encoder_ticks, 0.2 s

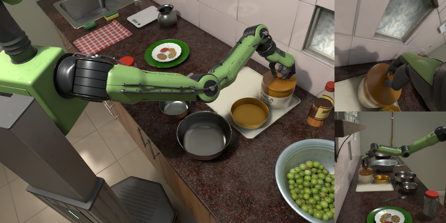R joints 40 46 55 -83 59, 514 -657 145, -1 -4 -100, 7 -100 4, 14, tips 16 33 123, 24 61 124, 5 63 124, -10 43 56. Torso joints 769. Base. Camera -327 -575 894, 58 31 -76, 31 -94 -15
2501,2568,2675,1103,2718,14,16,33,123,24,61,124,5,63,124,-10,43,56,769,0,0,2048

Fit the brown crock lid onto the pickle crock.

2501,2567,2675,1103,2719,0,16,46,119,23,54,122,5,55,121,-10,43,56,769,0,0,2048
